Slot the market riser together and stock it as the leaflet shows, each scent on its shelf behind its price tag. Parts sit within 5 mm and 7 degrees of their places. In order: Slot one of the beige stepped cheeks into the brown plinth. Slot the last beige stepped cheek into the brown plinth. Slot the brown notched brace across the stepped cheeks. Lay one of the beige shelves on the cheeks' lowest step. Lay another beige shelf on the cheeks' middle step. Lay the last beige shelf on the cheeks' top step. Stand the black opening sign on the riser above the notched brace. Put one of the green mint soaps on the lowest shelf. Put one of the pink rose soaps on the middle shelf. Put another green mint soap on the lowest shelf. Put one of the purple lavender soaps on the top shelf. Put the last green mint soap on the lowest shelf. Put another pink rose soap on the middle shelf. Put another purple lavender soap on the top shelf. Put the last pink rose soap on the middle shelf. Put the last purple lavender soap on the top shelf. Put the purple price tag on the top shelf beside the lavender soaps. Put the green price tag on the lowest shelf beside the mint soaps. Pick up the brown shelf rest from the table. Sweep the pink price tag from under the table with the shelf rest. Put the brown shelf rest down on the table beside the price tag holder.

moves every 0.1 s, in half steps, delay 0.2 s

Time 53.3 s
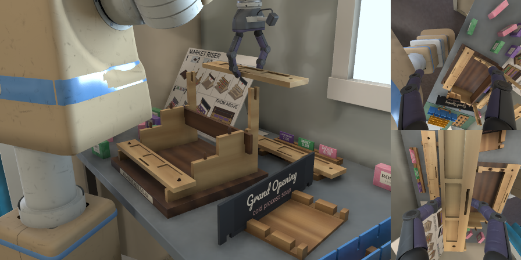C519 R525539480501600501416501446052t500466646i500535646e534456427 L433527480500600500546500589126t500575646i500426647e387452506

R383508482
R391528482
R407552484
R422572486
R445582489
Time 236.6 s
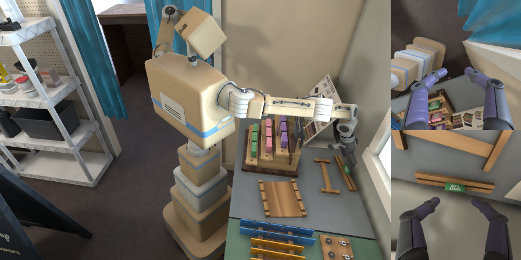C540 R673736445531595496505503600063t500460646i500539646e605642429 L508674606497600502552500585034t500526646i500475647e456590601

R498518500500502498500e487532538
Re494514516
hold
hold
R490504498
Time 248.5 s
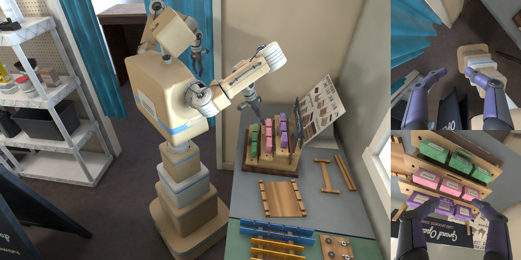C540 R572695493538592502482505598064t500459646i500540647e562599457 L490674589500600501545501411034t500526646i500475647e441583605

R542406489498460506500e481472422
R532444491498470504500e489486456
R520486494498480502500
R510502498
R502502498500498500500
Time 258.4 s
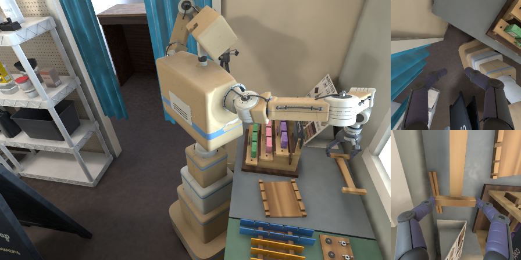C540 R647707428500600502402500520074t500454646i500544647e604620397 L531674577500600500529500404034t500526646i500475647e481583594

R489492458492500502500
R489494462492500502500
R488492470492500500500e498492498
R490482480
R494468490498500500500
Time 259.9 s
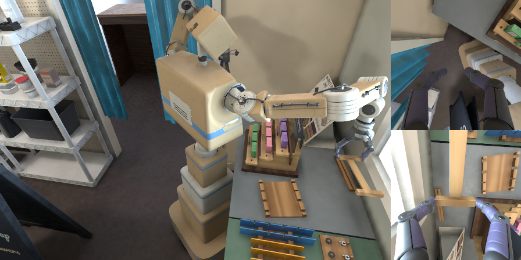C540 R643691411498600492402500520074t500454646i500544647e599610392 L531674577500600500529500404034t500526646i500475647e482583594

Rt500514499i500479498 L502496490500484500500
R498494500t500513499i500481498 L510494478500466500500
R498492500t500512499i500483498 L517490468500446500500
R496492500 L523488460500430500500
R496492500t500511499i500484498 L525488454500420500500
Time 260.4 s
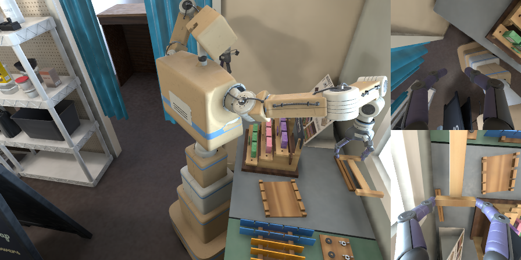C540 R643691411498600492402500520074t500454646i500545647e599610392 L533673575500600501541501409034t500526646i500475647e484582593

R496492500 L525486454498416498500
R496492502i500485499 L525486454498416498500e534498473
L527486452500416500500
Rt500510500 L527486452500416500500
L527486452500414498500
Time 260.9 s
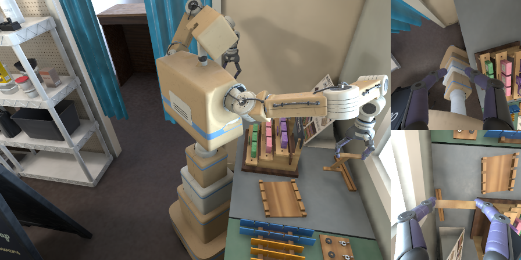C540 R643689411498600492402500520075t500453646i500545647e599609392 L540670563500600500592500461034t500526646i500475647e493582587

L525488454500416498500
R496494500502500500500 L523488458498422500500
L517490468498440500500
L510492476500456500500
L504494488500476498500
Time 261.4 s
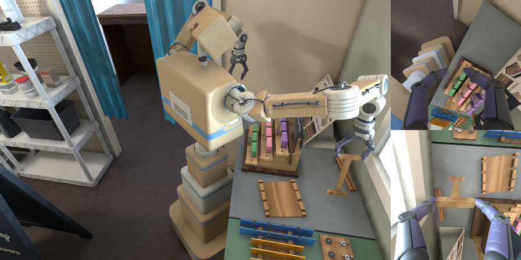C540 R643689411498600492402500520075t500453646i500545647e599609392 L549667550500600500593500537034t500526646i500475647e503583579

L498498498
hold
hold
R496508500
R496522500
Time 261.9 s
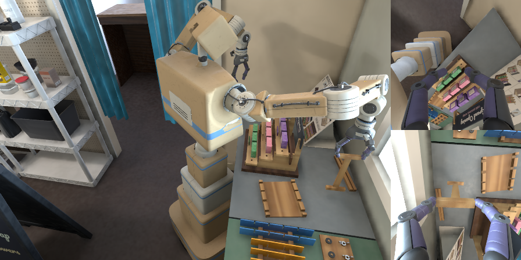C540 R643689411498600492402499520075t500453646i500545647e599609392 L550666547500600500584500555034t500526646i500475647e505584577

R496534500
R496540500
R496540502
R496536502
R496526500
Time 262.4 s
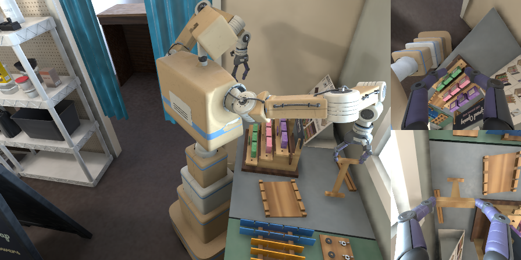C540 R643697411498600492402499520075t500453646i500545647e600612392 L551666547500600500584500555034t500526646i500475647e505584577

R496516498
R496506496
R494500492
R494498488
R494498488
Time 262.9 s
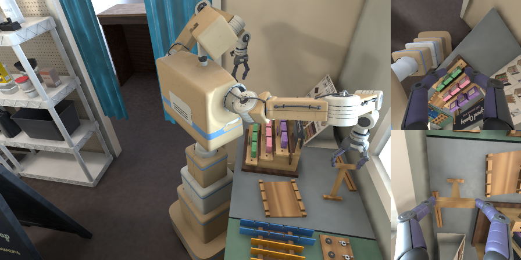C540 R643704411498600492402499520075t500453646i500545647e601615392 L550666547500600500584500555034t500526646i500475647e505584577

R496498492
hold
hold
R496500500
hold
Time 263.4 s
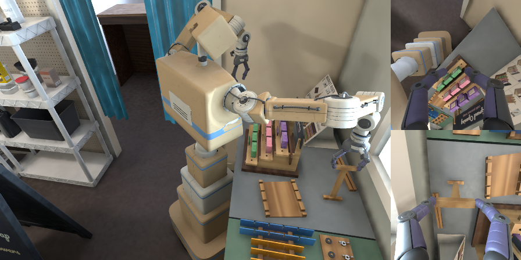C540 R643704409498600492402499520075t500453646i500545647e600616390 L550666547500600500584500555034t500526646i500475647e505584577

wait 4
R496500494
R494500488
R492500484
R492500484
R494498490
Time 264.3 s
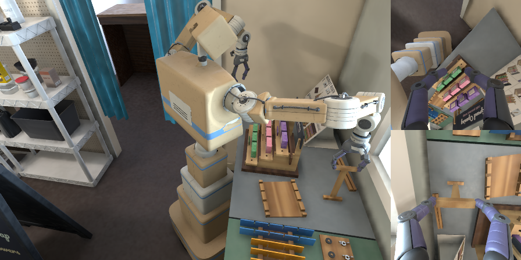C540 R643704407498600492402499520075t500453646i500545647e600616389 L550666547500600500584500555034t500526646i500475647e505584577

R496498496
hold
hold
Rt500508500i500489500
R496496500t500503500i500496500
Rt500499500i500501500
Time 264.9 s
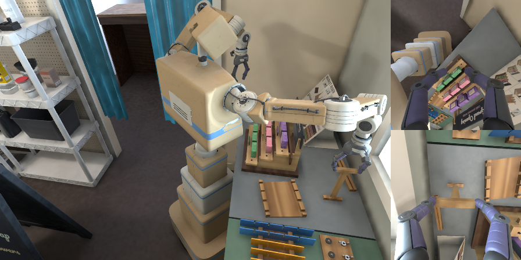C540 R642704405498600492402499520076t500453646i500545647e599617388 L550666547500600500584500555034t500526646i500475647e505584577

R498496500502500500500t500497500i500503500
R496498502510500498500t500495500i500505500
R496502504518500496500t500495500i500505500
R496502504522500494500t500497500e483530468
R496502504522500494500i500502500
R496500502514500498500
R498496502
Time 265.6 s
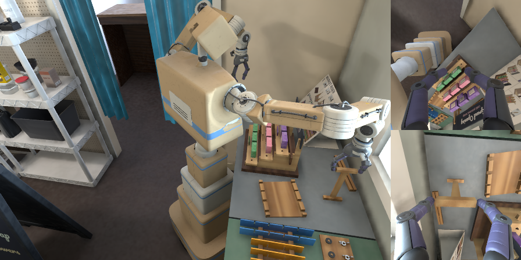C540 R642705406500600504402499520087t500448646i500551647e595620382 L550666547500600500584500555034t500526646i500475647e505584577

hold
hold
hold
hold
hold
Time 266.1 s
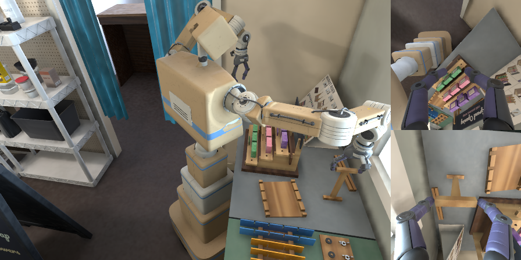C540 R642705406500599510402498520087t500448646i500552647e594622380 L551666547500600500584500555034t500526646i500475647e505584577

hold
Rt500506500i500495500
hold
hold
Ri500495500
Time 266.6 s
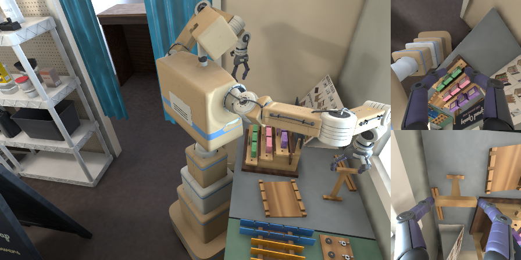C540 R642705406500599510402498520083t500450646i500550647e594622379 L550666547500600500584500555034t500526646i500475647e505584577

Rt500496500i500495500
Rt500501500i500493500
Rt500511500i500483499
Rt500521498i500474496
R496486500t500522497i500472495
R496474502t500524497i500469494
R496462506496500500500t500523497i500468494
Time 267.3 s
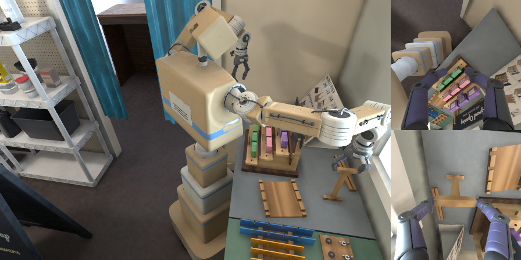C540 R642705406500599510402498520074t500453646i500544647e594622379 L550666547500600500584500555034t500526646i500475647e505584577

R498456512492500502500
R500452516490500502500
R500454516488500502500
R498462512490500502500
R496470508492500502500
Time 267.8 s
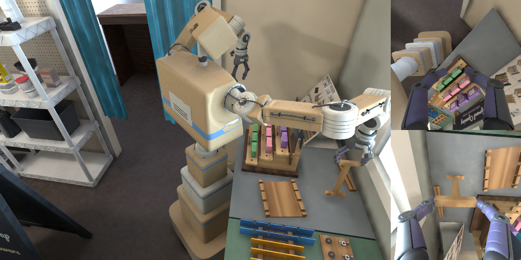C540 R643695409500600504402499520074t500454646i500544647e595618382 L550666547500600500584500555034t500526646i500475647e505584577

R496482504
hold
hold
hold
hold
B499501500
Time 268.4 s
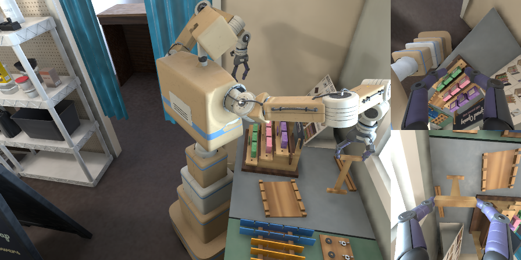C540 R643690410499600500402499520074t500454646i500544647e597612387 L550666547500600500584500555034t500526646i500475647e505584577

B495505500
B489510500
B483516501
B477521501
B473525501
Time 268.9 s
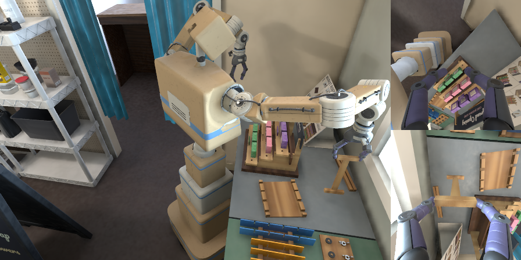C540 R639690411498600500402499520074t500454646i500544647e594612387 L547666547500600500584500555034t500526646i500475647e501584578

B468530501
B463534501
B459538502
B456541502
B453544502
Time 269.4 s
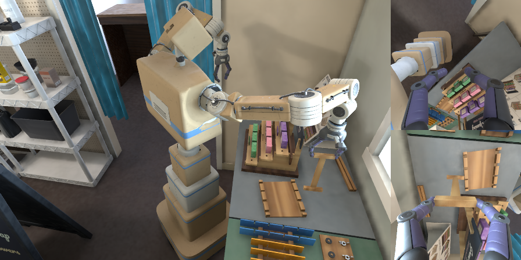C540 R616690415499600500402499519074t500454646i500544647e572612392 L522666552500600500583500555034t500526646i500475647e479584582

B451545502
B449547502
B449548502
B449548502
B450547502
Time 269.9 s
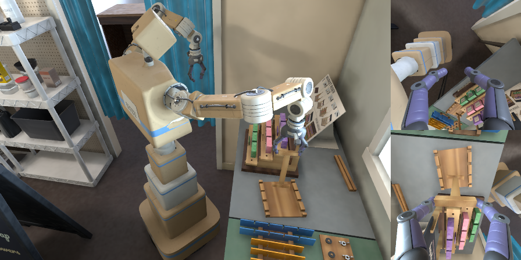C540 R580690422499600500402499519074t500454646i500544647e538612398 L486666558500600500583500556034t500526646i500475647e444584587

B451546502
B454543502
B456540501
B460537501
B465533502
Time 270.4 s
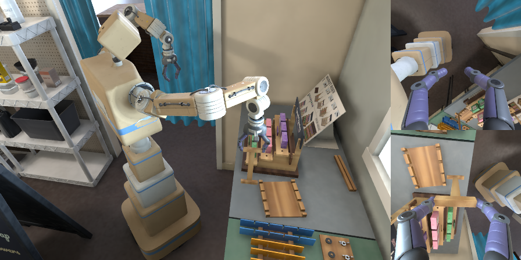C540 R545690429499600500402499518074t500454646i500544647e503612405 L449666564500600500583500556034t500526646i500475647e407584593

B469529501
B473526501
B478520501
B484515501
B490510500
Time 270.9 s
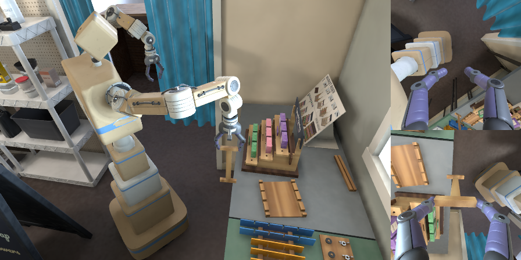C540 R521690433499600500402499517074t500454646i500544647e478612410 L425666568500600500582500557034t500526646i500475647e381584597

B495504500
B499501505
B502501515
B503502527
B504503537
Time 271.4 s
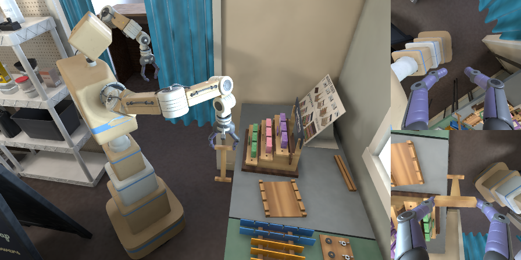C540 R517690436499600500401499516074t500454646i500544647e472612411 L420666569500600500582500558034t500526646i500475647e374584598

B505503548
B505504557
B506505564
B507506569
B507506574
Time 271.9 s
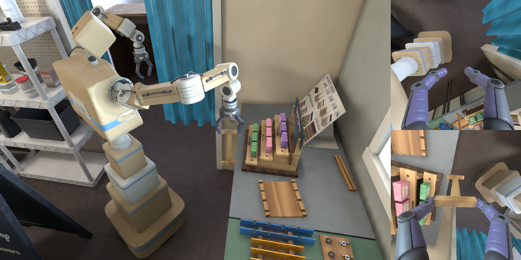C540 R527690466499600499400499499074t500454646i500544647e485611431 L408666580500600500570500571034t500526646i500475647e359584601

B506506576
B507507579
B507507576
B506506572
B506505568
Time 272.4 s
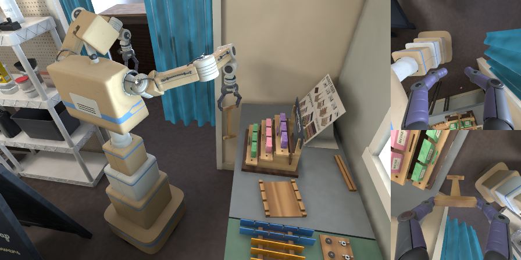C540 R531690518499600499404499470074t500454646i500544647e501612472 L385666594500600500547500588034t500526646i500475647e332584599

B506505561
B505505555
B504504544
B503502533
B502501522
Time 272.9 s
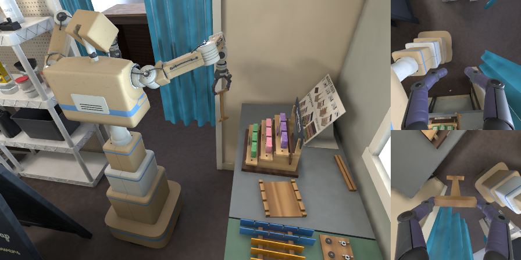C540 R524690560499600499414499449074t500454646i500544647e505612510 L363666599500600500525500597034t500526646i500475647e311584592

B501501511
hold
hold
hold
hold
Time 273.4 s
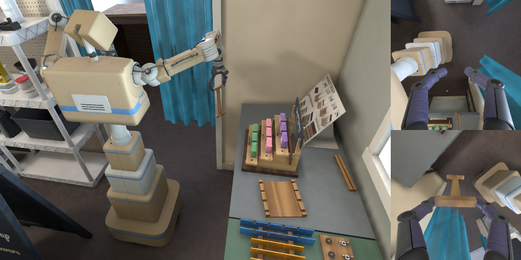C540 R521690570499600499417499444074t500454646i500544647e504612521 L358666600500600500520500598034t500526646i500475647e305584589

R494510494500494500500
R490528490500488500500
R484546484502480498500
R480560480502474498500
R478568474500472498500
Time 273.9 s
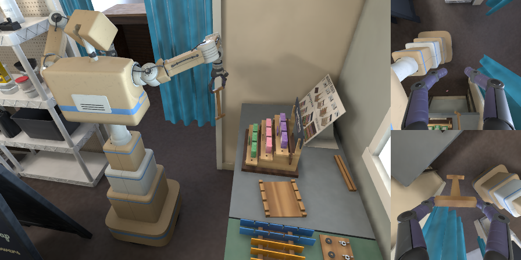C540 R520695568500600499421499439074t500454646i500544647e505613520 L358666600500600500520500598034t500526646i500475647e305584589

R477574468500470496500e510546478
R477574460500468492500e510554470
R479572454498470490500e508550470
R479568450496474488500e506542474
R479566446496474486500e502536474
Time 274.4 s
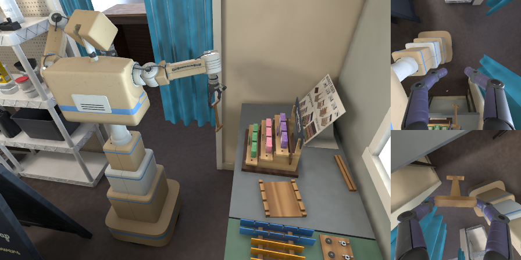C540 R514716560505600499441502419074t500454646i500544647e508625513 L358666600500600500520500598034t500526646i500475647e305584589

R479562442496476484500e500528476 Le504504500
R481560438494478484500e500524484 Le504502504
R481560436492478484500e496520492
R481558438492478484500e496520504
R481554442492478484500e498520510
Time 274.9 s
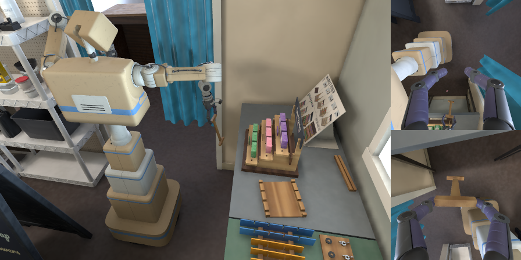C540 R510735544519598496462504408074t500454646i500544647e509634506 L358666600500600500520500598034t500526646i500475647e304584589

R483550446492482486500e498526510
R487538458494486490500
R491526468494490492500
R492512482
hold
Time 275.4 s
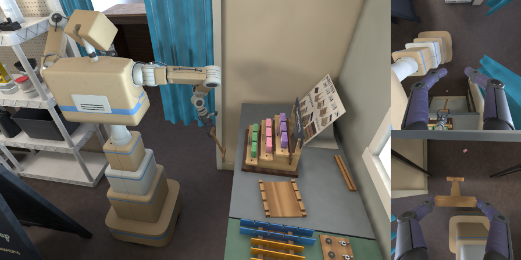C540 R507748531533594493479501402074t500454646i500544647e508640507 L358666600500600500520500598034t500526646i500475647e305584589

hold
hold
hold
hold
R500496502
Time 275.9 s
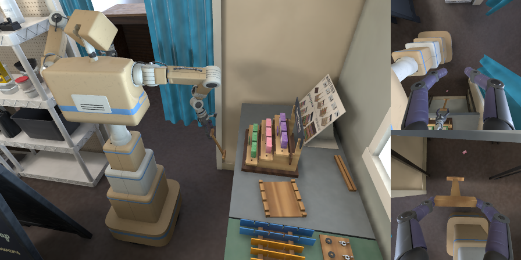C540 R506750530534594493480500402074t500454646i500544647e508641509 L358666600500600500520500598034t500526646i500475647e305584589

hold
R498498500
hold
hold
hold
